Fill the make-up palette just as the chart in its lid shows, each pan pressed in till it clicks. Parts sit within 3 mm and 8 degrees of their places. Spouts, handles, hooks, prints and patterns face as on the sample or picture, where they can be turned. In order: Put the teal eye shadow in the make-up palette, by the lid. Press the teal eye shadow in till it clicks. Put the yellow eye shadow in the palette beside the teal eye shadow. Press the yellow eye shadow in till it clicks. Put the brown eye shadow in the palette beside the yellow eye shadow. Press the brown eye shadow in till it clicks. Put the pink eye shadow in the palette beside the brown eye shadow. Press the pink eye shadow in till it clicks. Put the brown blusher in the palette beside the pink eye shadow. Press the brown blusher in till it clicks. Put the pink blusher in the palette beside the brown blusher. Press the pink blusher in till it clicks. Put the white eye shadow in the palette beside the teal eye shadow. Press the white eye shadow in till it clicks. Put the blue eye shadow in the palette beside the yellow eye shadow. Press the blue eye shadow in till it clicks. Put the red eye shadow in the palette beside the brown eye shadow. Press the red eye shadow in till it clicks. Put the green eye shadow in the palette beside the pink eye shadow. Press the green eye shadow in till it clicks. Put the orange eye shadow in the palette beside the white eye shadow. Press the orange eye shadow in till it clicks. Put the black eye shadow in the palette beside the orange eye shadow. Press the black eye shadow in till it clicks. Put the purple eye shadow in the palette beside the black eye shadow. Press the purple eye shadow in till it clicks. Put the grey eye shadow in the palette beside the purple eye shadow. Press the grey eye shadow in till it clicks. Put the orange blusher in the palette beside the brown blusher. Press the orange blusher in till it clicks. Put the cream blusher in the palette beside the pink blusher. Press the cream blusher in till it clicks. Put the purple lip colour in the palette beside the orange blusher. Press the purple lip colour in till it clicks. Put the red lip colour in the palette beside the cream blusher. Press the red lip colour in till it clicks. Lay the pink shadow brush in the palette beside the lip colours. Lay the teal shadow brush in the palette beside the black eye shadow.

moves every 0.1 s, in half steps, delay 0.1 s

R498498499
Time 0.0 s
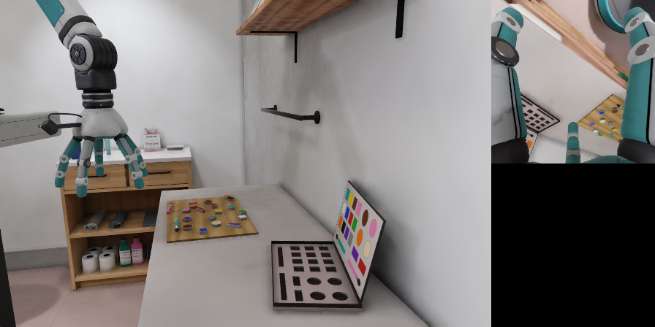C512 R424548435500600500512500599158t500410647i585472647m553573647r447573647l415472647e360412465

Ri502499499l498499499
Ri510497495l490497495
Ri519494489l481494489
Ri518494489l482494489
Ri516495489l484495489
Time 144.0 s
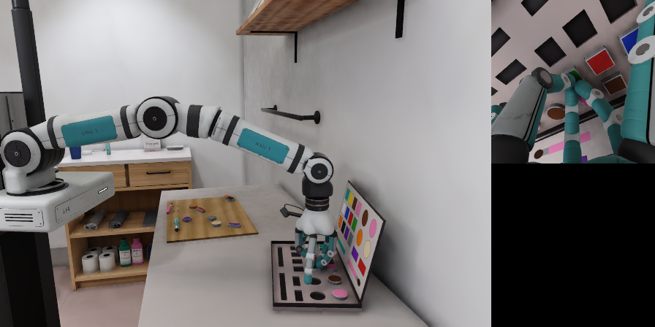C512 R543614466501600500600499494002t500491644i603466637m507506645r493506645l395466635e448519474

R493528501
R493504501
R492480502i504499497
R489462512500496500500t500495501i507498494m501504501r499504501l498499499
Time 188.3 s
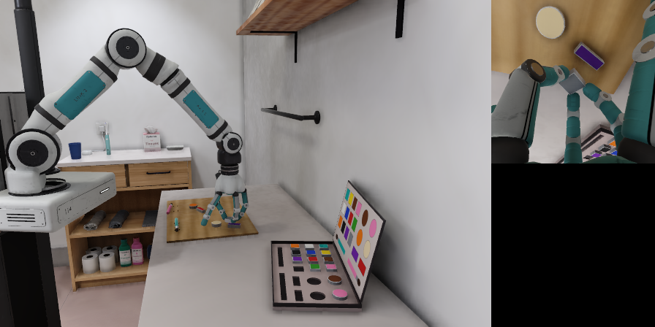C512 R487607534499600500589501454026t500478647i607465635m513517647r488517647l395466635e417475506

R561498410498486499500
R561498410498486499500
R560498412500486500500
R560498412500486500500
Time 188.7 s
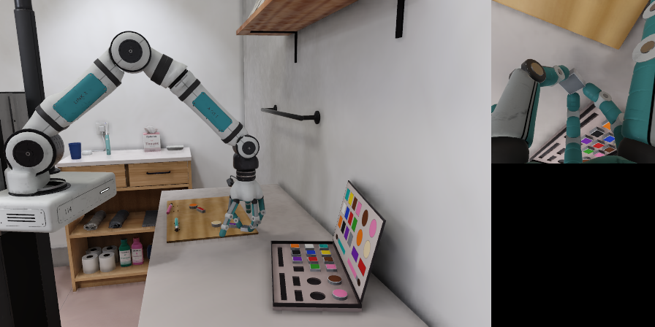C512 R498608517499600500593501462026t500478647i607465635m513517647r488517647l396466636e424478497

R560498412498486499500
R560498412499484497500
R560498412499484497500
R560498412500486500500
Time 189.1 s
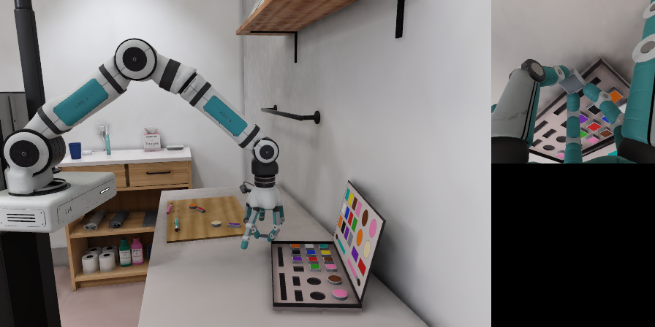C512 R513608495500600501597500475026t500478647i607465635m513517647r488517647l396466636e430484488

R559500414500486500500
R557504417498486499500
R550508427499486497500
R541512438501486498500
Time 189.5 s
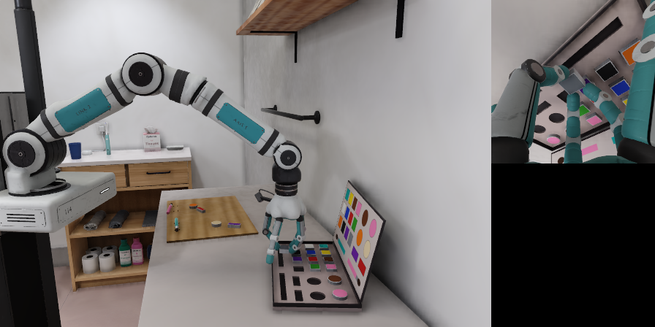C512 R526608477499600500599501485026t500478647i607465635m513517647r488517647l396466636e437493480

R531514453500488500500
R520514468498490499500
R510510482
R503506490
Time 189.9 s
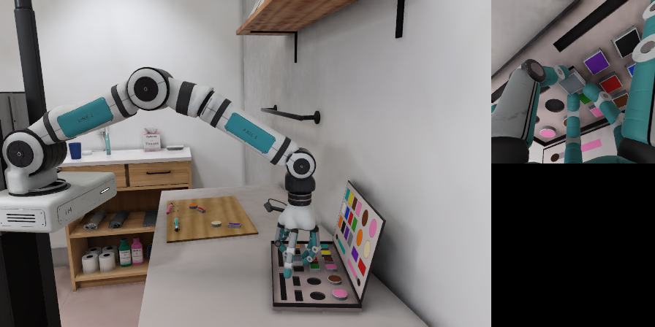C512 R532612468499600500600501494026t500478647i607465635m513517647r488517647l396466636e441502475

R500502496
hold
hold
R498502499500498500500
R498506499
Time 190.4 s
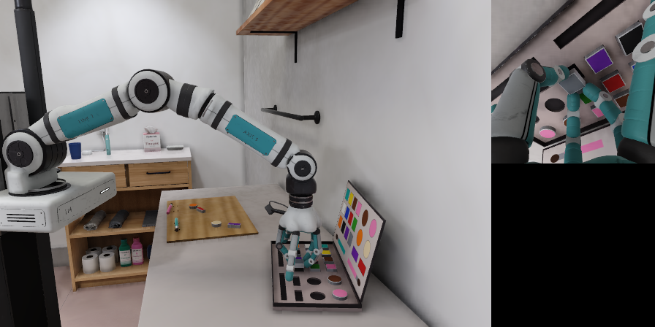C512 R533613467500600500600500494026t500478647i607465635m513517647r488517647l396466636e442503474

R498510499
R498508499
R498506499
R498504499
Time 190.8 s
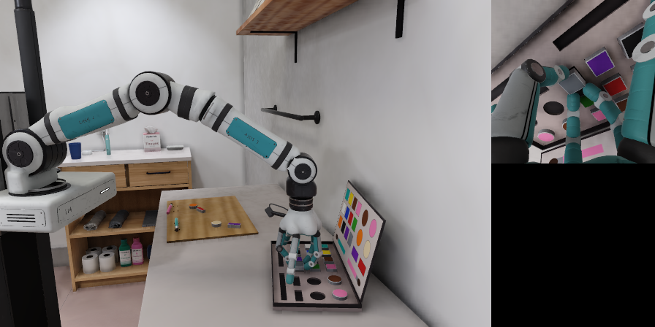C512 R533615467500600500600500495026t500478647i607465635m513517647r488517647l396466636e443504474

R496502498
hold
hold
hold
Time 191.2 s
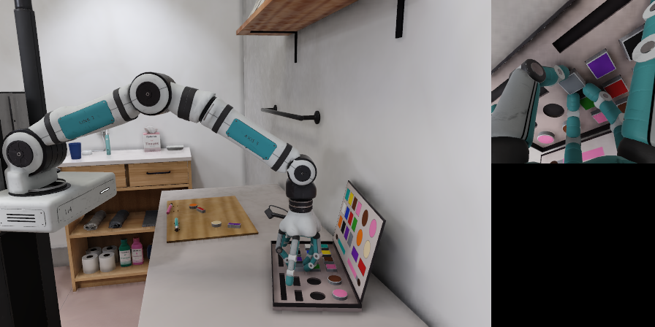C512 R533616467500600500600500495026t500478647i607465635m513517647r488517647l396466636e443505474

R498500499t500502499m500499499r501499499
Rt500501500i501500500m500499500r500500501
Rt500499500m500501500r500501500
Rm501501500r499501500
Rt500499500i500499500m501501500r499502500
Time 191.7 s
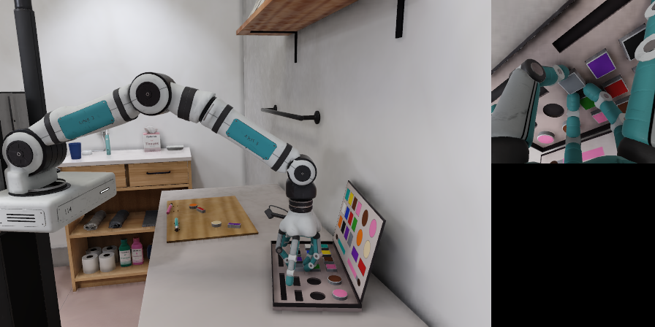C512 R533616467500600500600500495027t500478647i606465635m513518647r488517647l396466636e443505474

Rt500498500m501501500
Rt500496500m502503500r497504500
Rt500495500i499501501r497505500
Rm503503500r496505501
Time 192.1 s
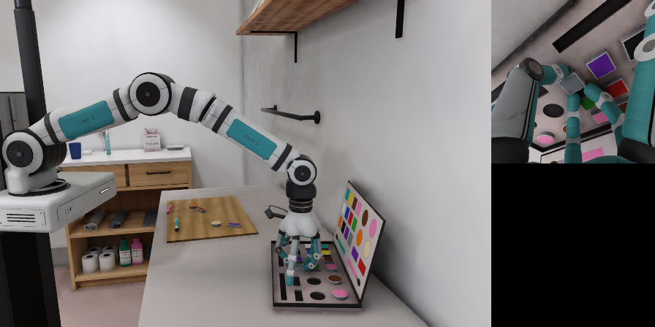C512 R533616467500600500600500495029t500476647i607464634m514519646r488517646l396466636e443505474

R498496499t500501500i506499494m500500501r500501501l491497493
R499486497t500507500m497496500r503497501
R499474497t500511500m494492500r506493501
R496476498t500512500m492490500r507490500
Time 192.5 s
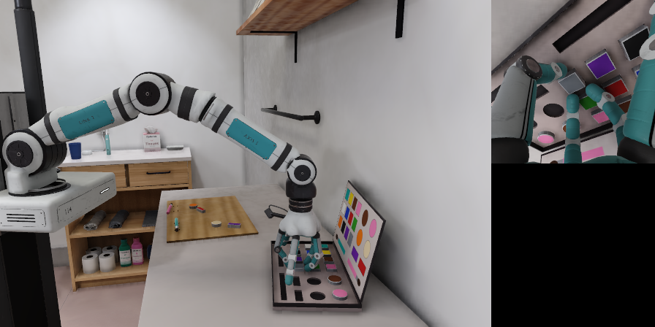C512 R533615467500600500600500495032t500476647i609464632m515519647r486519647l390464632e443504474

R496488500t500504499m498498499r501498499
R496494498t500503498i499500501m498497498r502497498l501500501
Rt500502500i501500500m499498500r502498500l500500499
R496498498t500503501m498497501
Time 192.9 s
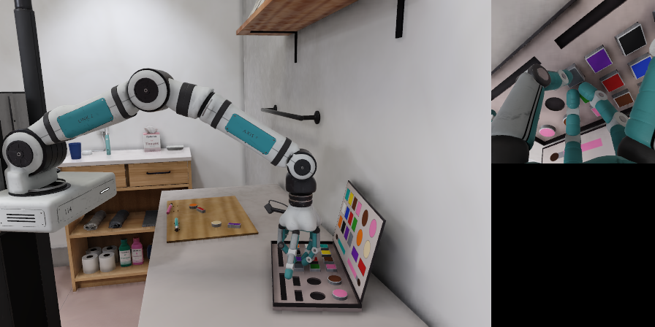C512 R533612467500600500600500495015t500485646i612463629m509513646r491512646l388464630e442503474

R496502500t500503501r502497501
R498504499t500501499i499500501m499499499r501498499l498499498
R498504499t500503498i497501503m498497498r502497498l498499499
R498508499t500501500i499500500m499499499r501499499l496499496
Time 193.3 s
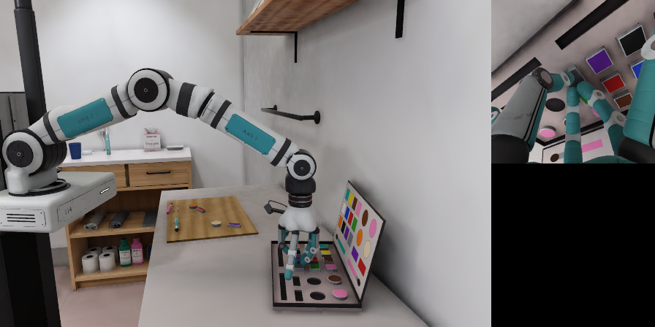C512 R532612467500600500600500495008t500488646i613463629m508510647r493510647l391465633e442503474

R496512498t500502500i498500501m498498499r502498499l499500498
R496522498i498501502l503501502
R496534498i499500501l504501504
R496546498l502501502
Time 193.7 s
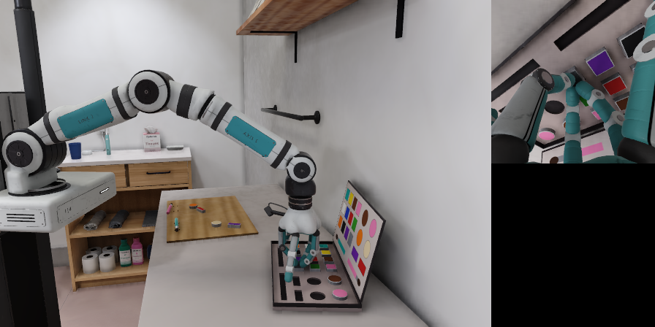C512 R533614467500600500600500495003t500491645i608465633m507508645r494507645l390464631e442504474

R494554499l504501503
R494554499i499500500l501500501
hold
hold
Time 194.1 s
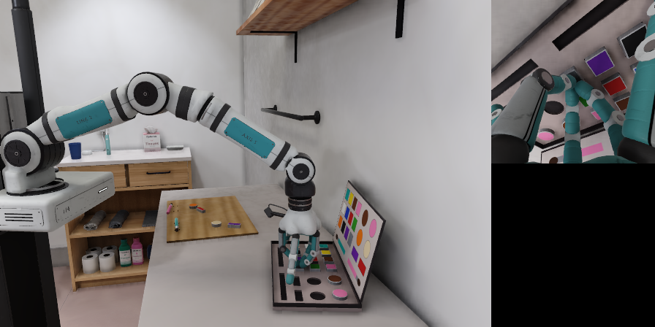C512 R533614467501600500600499495001t500492644i608465633m507507644r494506644l396466637e443505474

R494542499i497502503
R494526499
R494502499
R493478501
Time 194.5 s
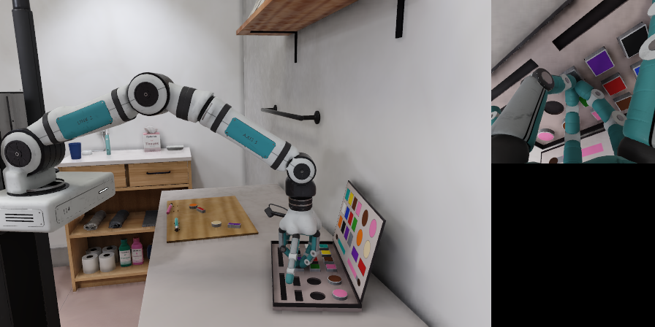C512 R533614467500600500600500495001t500492644i606466635m507507644r494506644l392465634e443505474

R486462508t500494501i501499499m502505501r498505501l499500499
R478456522t500486501i505498495m506511501r493511501l497499497
R465472542501498498500t500482501i507497494m509515501r490515501l496499496
R454488562500496500500t500485501i507497493r491513501l496499497
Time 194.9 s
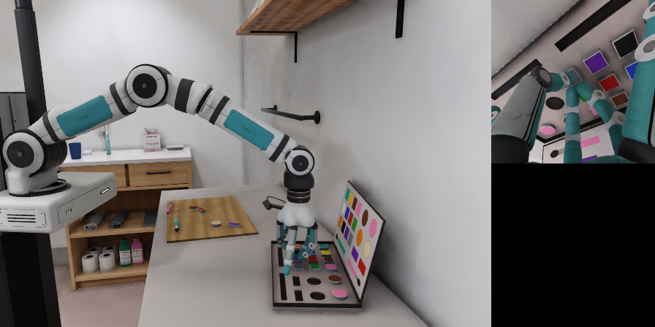C512 R531609470500600500600500495011t500486646i605466636m509511646r492510646l393465634e440499475

R443496578500496500500l497499498
R438498587l496499496
R435498589500498500500i502500498r499502500l497499497
R435498589502496501500i502500498m501501500l496499497
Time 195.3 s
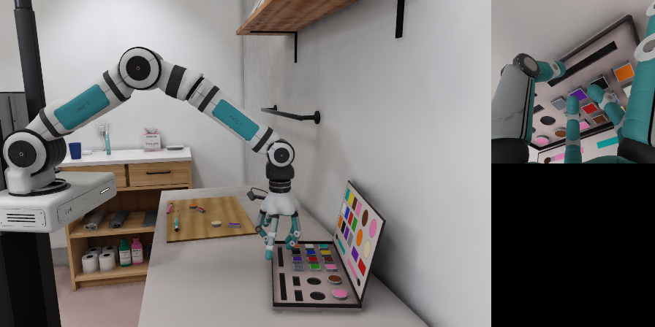C512 R520607486500600500600500497040t500471647i609464632m516523647r484522647l390464632e434488483

R435498589502496501500l497499497
R435498589502496501500
R435498589i505498495
R435498589500498500500i505498495
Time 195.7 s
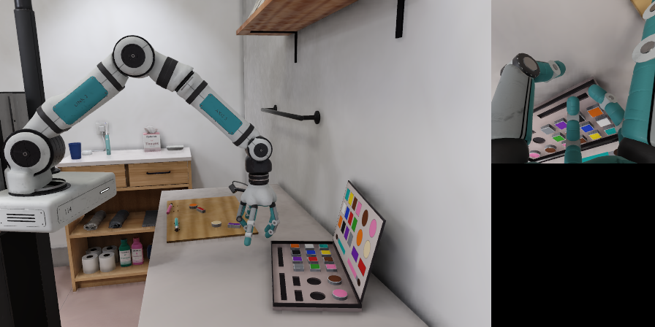C512 R506607506500600500600500500042t500471647i608465634m517523647r483523647l388464630e427481492

R435498589500496500500
R435498589i502499498
R435498589502496501500
R435498589
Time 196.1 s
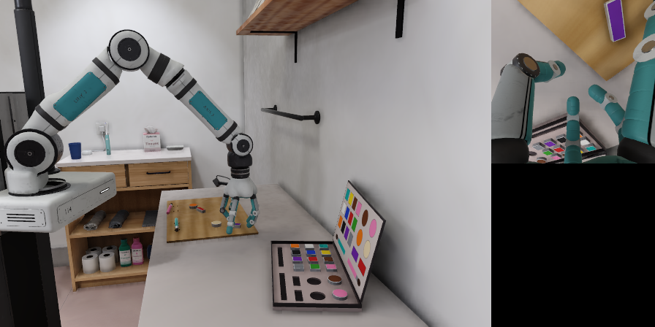C512 R492607526501600500600499502042t500471647i608464633m517524647r483523647l388464629e420476501

R437498589502496501500
R435498588
R435498589502498501500
R435498589500496500500
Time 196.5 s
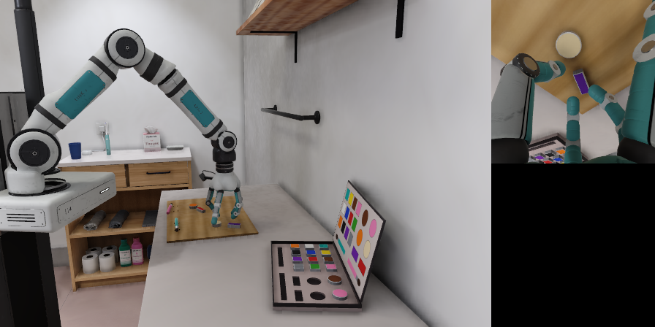C512 R479607547500600500600500504042t500471647i608465634m517524647r483523647l388464629e414474510

R435498589500496500500
R435498589502496501500
R435498589
R435498588502498501500
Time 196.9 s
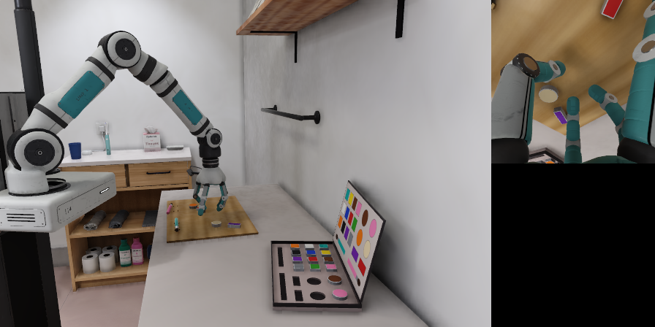C512 R465607567500600500600500507042t500471647i608465634m517524647r483523647l388464629e408474519

R438498587500496500500
R440498583
R445498575502496501500
R453500561502496501500
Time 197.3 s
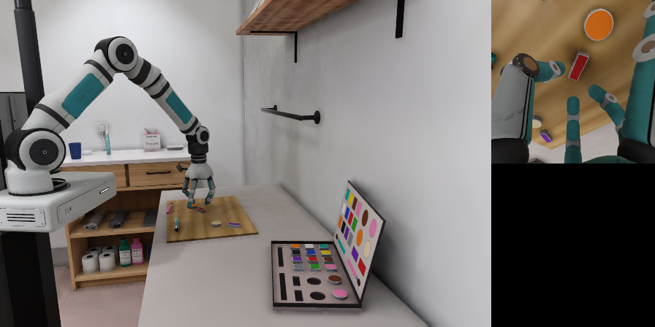C512 R452607586500600499600500509042t500471647i608465634m517524647r483523647l388464629e402477528

R466500545
R475500532502498501500
R486502517
R493500508
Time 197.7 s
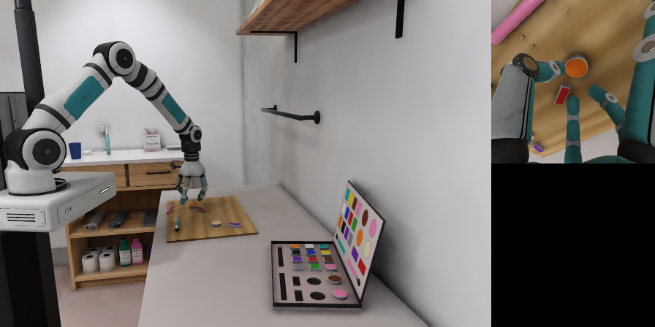C512 R445608597500600500599500511042t500471647i608465634m517524647r483523647l388464629e399479534

R497498501
hold
hold
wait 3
R499498497
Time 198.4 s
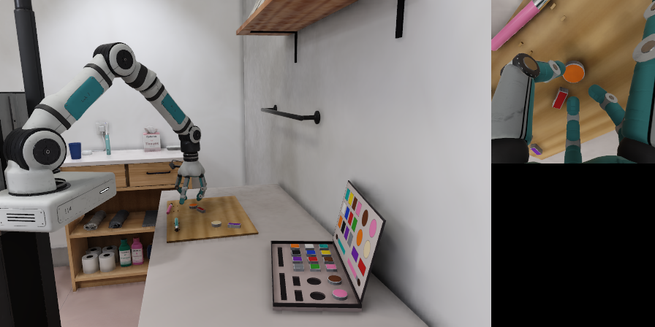C512 R444608599499600500599500512042t500471647i608465634m517524647r483523647l388464629e399480534

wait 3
R499516497
R499532497
R501532498
R500524500t500502500i505499495m499499500r501499500
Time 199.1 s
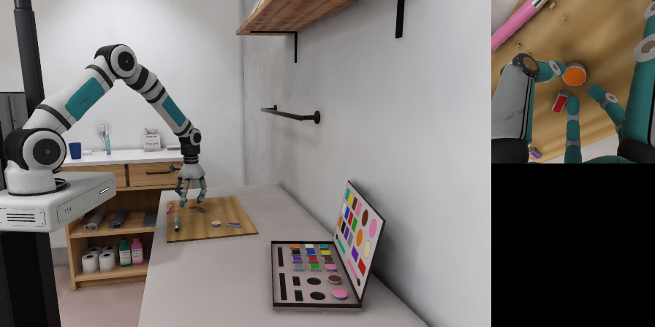C512 R444612598499600500599501512042t500471647i608465634m517524647r483523647l388464629e400481535

R498514499501500498500t500505500m497496500r503496500
R496508498t500505500
Rt500505500m497496500r503496500
Rt500505500m497496500r503496500
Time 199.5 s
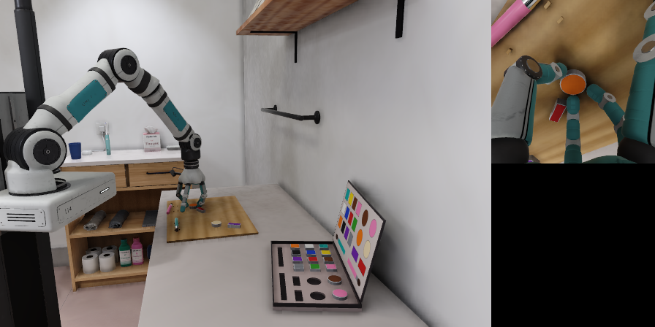C512 R444616599500600500599500512035t500475647i609465633m515521647r485521647l388464629e401483537

Rt500501500m499499500r501499500
R499498497t500502499i503499498m499498499r501498499l503501502
R499496497t500502498i501500499l505502504
R499488497t500505498m498497498r502497498l505502504
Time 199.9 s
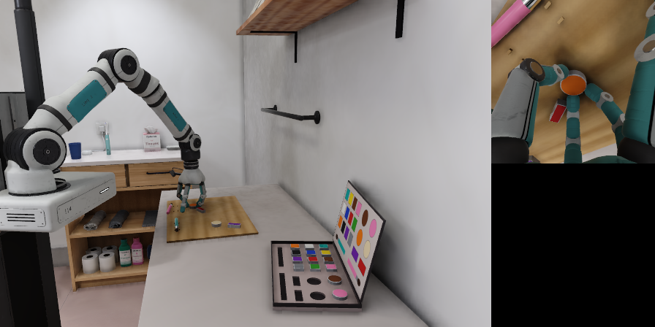C512 R444616599500600500599500512030t500477647i609465633m514519647r486519647l388464630e401483537

R499478497i498501502m498497499r502497499
R503468490t500504499i496501503l502500502
R510462482l502500502
R522468464500502500500i498500501l503501502
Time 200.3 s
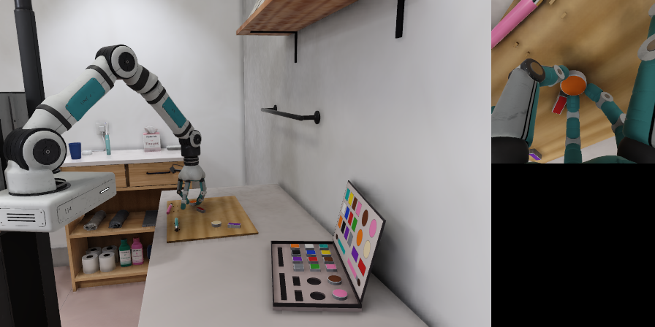C512 R445611597500600500599500511029t500478647i607465634m514519647r486518647l393465634e400481535

R535480444i498501502l503501503
R548490426500504500500
R555496414
R558498408498502499500i501500499l499500499
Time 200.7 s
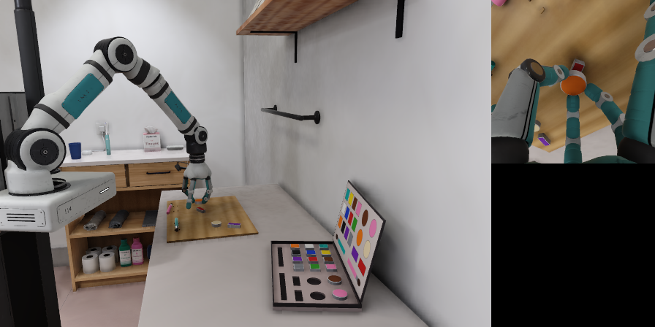C512 R453607584500600501600500509029t500478647i605466636m514519647r487518647l395466636e402477528

R559498409498502499500i503499498l497499498
R558498411500504500500
R558500408500504500500i500499500l500500499
R558498408
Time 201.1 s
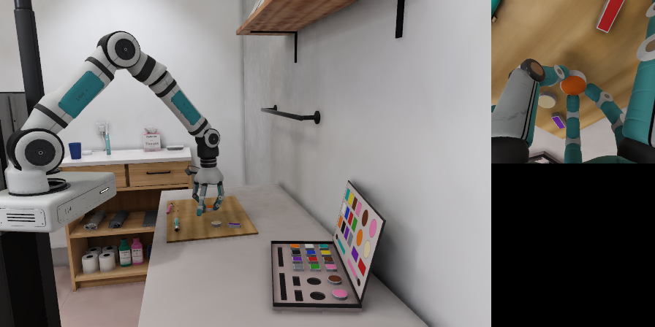C512 R465607567500600501600500508029t500478647i607466635m514519647r487518647l394465635e408474519

R558498408498502499500i499500500l502500501
R559496409498504499500i501500499l502500501
R559498409
R557498410500502500500
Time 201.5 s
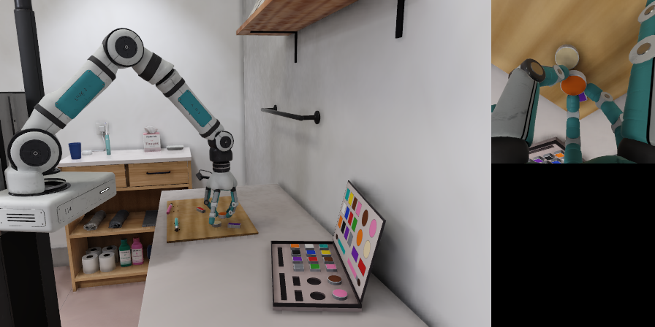C512 R479607545500600500600500505029t500478647i604466637m514519647r487518647l396466636e414474510

R557498410500504500500
R558498408
R558498408498502499500
R559498409499504497500
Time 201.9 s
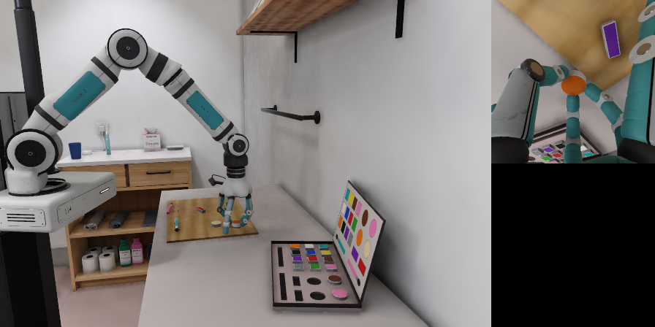C512 R492608525499600501600501503029t500478647i604466637m514519647r487518647l397466636e420476501

R557498410
R558498408498502499500
R559496409498504499500
R558498411
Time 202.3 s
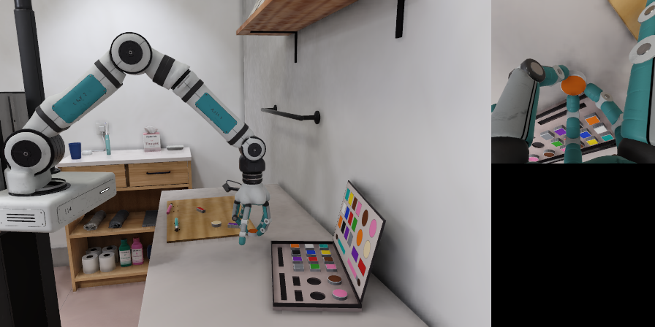C512 R505608505500600500600500501029t500478647i604466637m514519647r487518647l397466636e426480493

R557498410
R558498408500502500500
R558498408500504500500
R559498409
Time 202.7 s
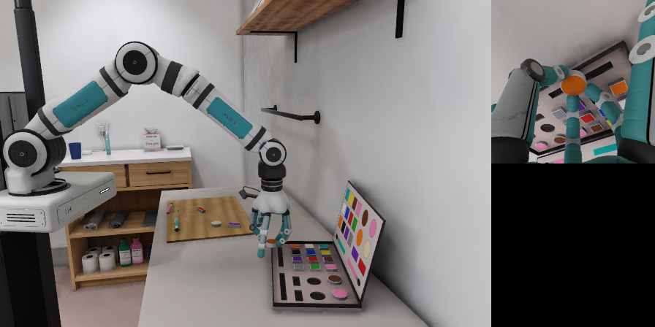C512 R517608485499600501600501499029t500478647i604466637m514519647r487518647l397466636e432486484

R558498411499504497500
R556500412
R554502415498504499500
R547508423m498497499r503498499
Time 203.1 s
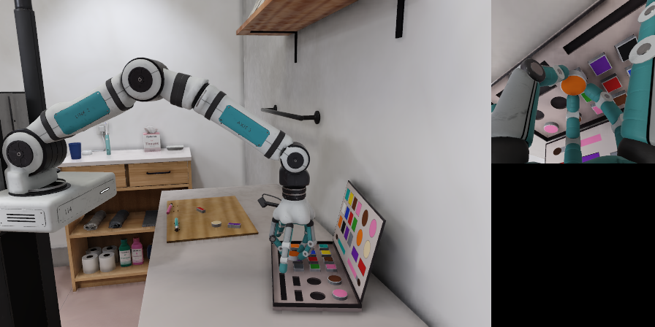C512 R530608466500600500600500497029t500478647i604466637m514519647r487518647l397466636e439496475

R540512435
R529514452501502498500
R520514468
R511510481
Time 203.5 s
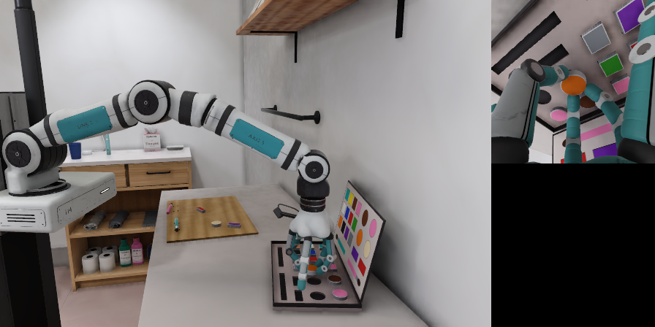C512 R538611453500600501600500495029t500478647i604466637m514519647r487519647l397466636e444509468

R505506491498502499500
hold
hold
hold
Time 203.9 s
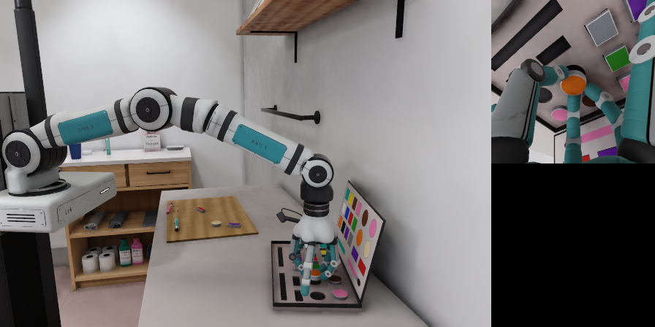C512 R539612451500600500600500494029t500478647i604466637m514519647r487519647l397466636e445513467

hold
hold
R497498501
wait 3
R496502498
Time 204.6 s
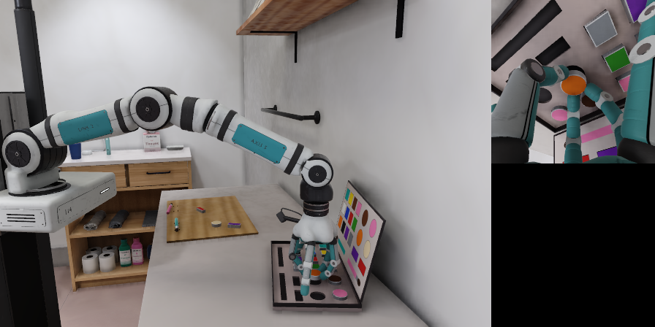C512 R539612452500600500600500494029t500478647i604466637m514519647r487519647l397466636e445513467

R496506498
R496508498m497497498r502497498
R496508498
R496506498
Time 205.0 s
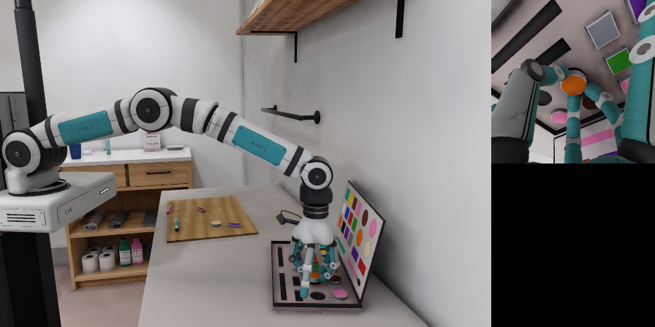C512 R539614451500600500600500494029t500478647i604466637m514519647r487519647l397466636e445514467

R496506498
hold
hold
hold
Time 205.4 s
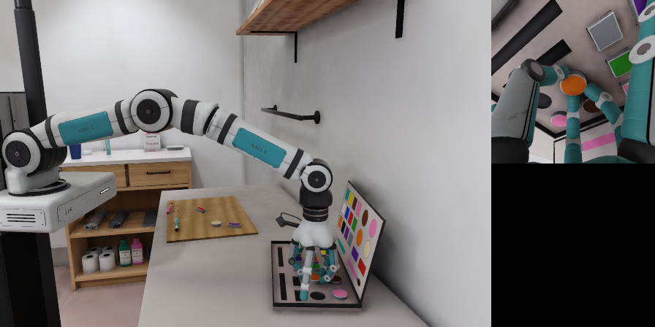C512 R539615451500600500600500494029t500478647i604466637m513519647r487518647l397466636e445514467

R497500501t500502499i502499499m499499499r501499499
Rt500500499i501500500m500500501r500499500
Rt500499500m500501500r500501500
Rt500499500m501501500r500501500
